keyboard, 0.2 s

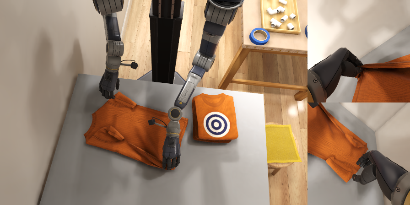R -207 1022 486, 0 100 0, -37 0 -93, 36, tips 15 21 125, 21 72 126, 4 72 125, -12 73 122, -27 74 109. L 41 1059 133, -8 77 -64, 10 64 76, 0, tips 13 -39 124, 22 -51 126, 2 -51 127, -13 -47 122, -28 -49 110. Base. Camera 1890, -1 92 39, 100 1 0

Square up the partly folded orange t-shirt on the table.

L> d1 f6 w7
